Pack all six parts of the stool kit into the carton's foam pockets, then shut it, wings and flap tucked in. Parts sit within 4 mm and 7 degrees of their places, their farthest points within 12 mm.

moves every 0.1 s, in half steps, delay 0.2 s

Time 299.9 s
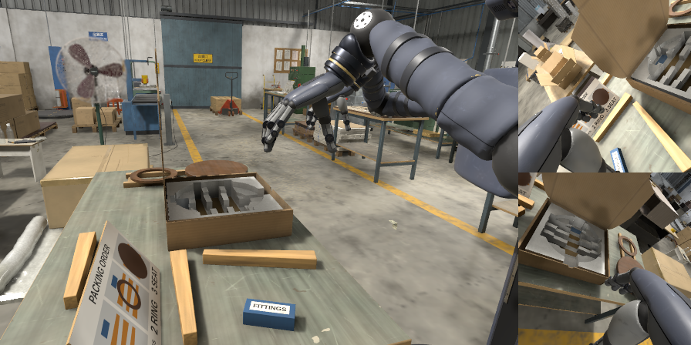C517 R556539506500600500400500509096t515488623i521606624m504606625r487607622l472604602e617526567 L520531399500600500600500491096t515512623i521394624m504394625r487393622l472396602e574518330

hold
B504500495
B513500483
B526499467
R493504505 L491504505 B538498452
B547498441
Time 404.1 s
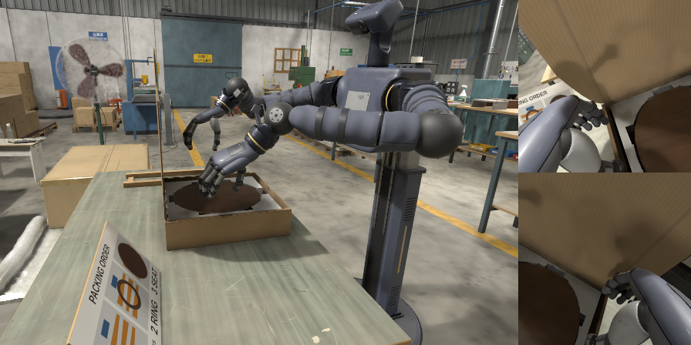C517 R456555506493599485405489471059t515512625i521585625m504586626r488583622l472582609e496535596 L478566437482594529592505538052t515485624i521421625m504415625r487414622l472415610e586525406

R501396487498502522500t500499500i500498500m500498500r500498500l500498500e493448481 L485448454527488515500m500504500r500504500
R501396487498502524500t500502500m500498500r500497500l500497500 L481444449527488515500t500501500m500501500
R500396487498502524500t501510499i500494500m500495500 L478442448525488516500t500496500i500503500m500502500
R497396486496500525500t500501500i501500500m500499500r500499500 L475442450525488516500t499500500i500501500m501500500
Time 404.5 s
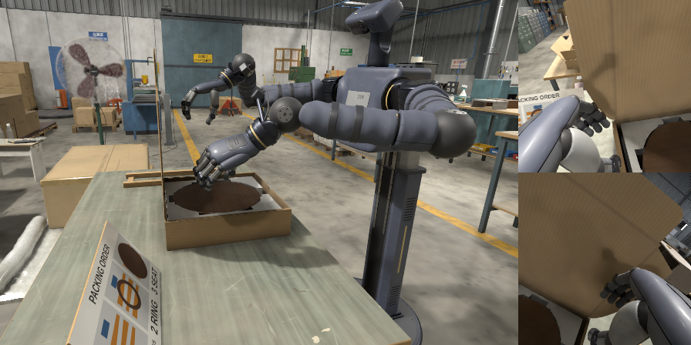C517 R454532503477596484408473473046t515517624i521578625m504579625r488577622l472579609e494523592 L475555428469584545588507547041t515482624i521426625m504425625r487424622l472424609e591525404

R492398484496500525500t500508499i500495500m500497500 L472446455525488516500t500494500i500503500m500502500
R483400478498502524500t499497500i500499500m500499500e504444471 L470452460525488516500t500499500i500499500m500500501
R473404474498502522500i500499500e506444466 L471458464525488514500m499500500
R461416465498502522500e508458465 L473462467525488514500t500502500m500499500
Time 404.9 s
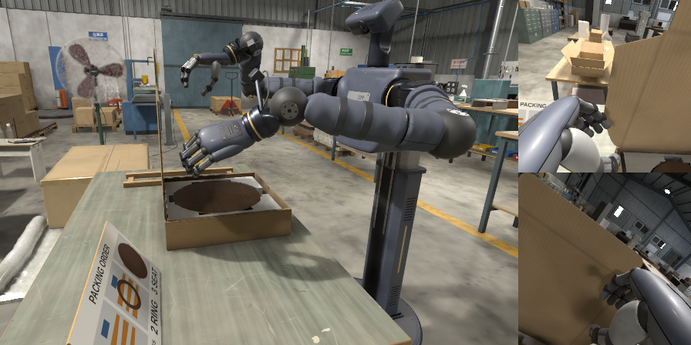C517 R452506499457589482415454475036t515523624i521574625m504575625r488575622l472577609e494509585 L468541416453567558581507558036t515479624i521428625m504427625r487426622l472424610e589525405

R443434457497500520500e510464452 L472464470525488514500
R432454455497500516500 L470464471525488514500
R433480459497500510500 L467462470522488513500
R448504468498500507500 L468462471519490512500
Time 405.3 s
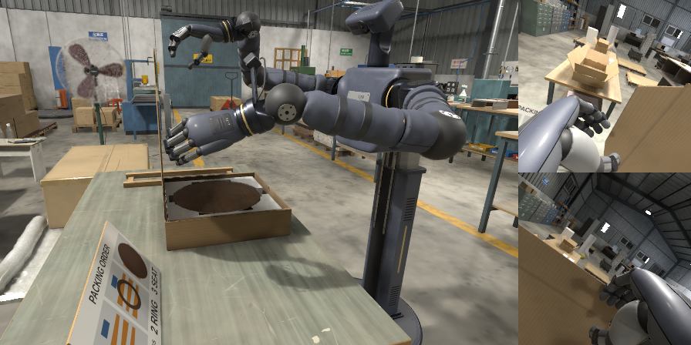C517 R441489491444581482423441476039t515520624i521574625m504574625r488575622l472577609e496501576 L461532409442550564575504566038t515480624i521427625m504426625r487426622l472424610e585527406

R468526484 L473468478516492509500
R485542495 L482476485511494507500e481494507
R491552499 L492488495e493494503
R486554497498500505500 Le497494499
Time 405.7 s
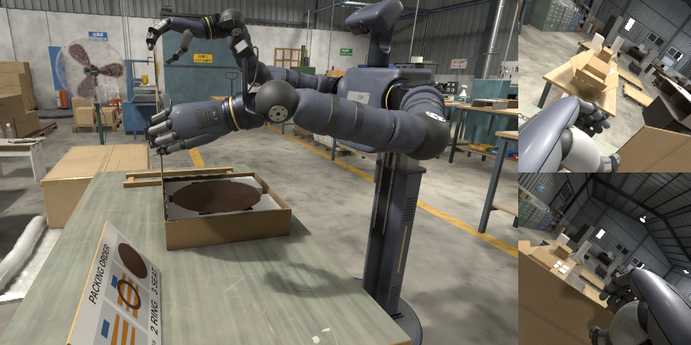C517 R432490485441579482425438476039t515520624i521574625m504574625r488575622l472577609e497503571 L455524404434536566571500571039t515480624i521427625m504426625r487426622l472424610e579526409

R478544493497500510500 L500500500
R476532492497500510500
R486514497
R497504499499500503500
